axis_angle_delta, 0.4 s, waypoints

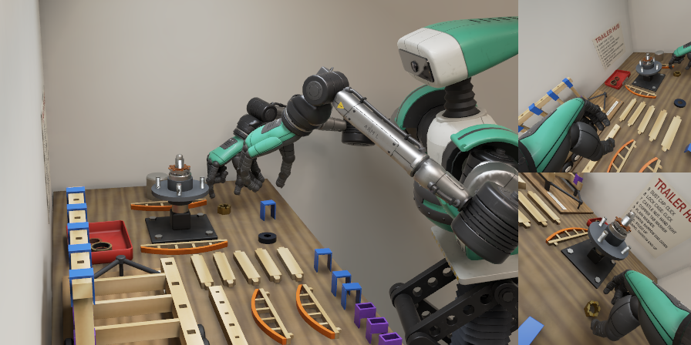R 569 -230 916, 1 0 -100, 89 45 1, 34, tips 15 13 124, 15 80 125, 6 44 74, -10 40 66, -21 39 60. L 469 263 1115, -7 -25 -97, -97 25 0, 22, tips 15 -28 125, 21 -65 126, 4 -65 125, -13 -66 122, -27 -68 109. Base. Camera 497 1538 1541, -1 -95 -31, -100 0 2

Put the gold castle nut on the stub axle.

right position: 0.0 0.0 -0.3; rotation: 0.01 0.01 -1.00 4.0; gripper: 3.3; thumb: -0.1 0.1 0.0; index: 0.0 0.0 0.0; middle: 0.0 0.0 0.0; ring: 0.0 0.0 -0.1; little: 0.0 0.1 -0.1
left position: 0.0 0.0 0.0; gripper: 2.2; thumb: 0.0 0.1 0.0; index: 0.0 0.0 0.0; middle: 0.0 0.0 0.0; ring: 0.0 0.0 0.0; little: 0.0 0.0 0.0
base: 0.0 0.0 0.0
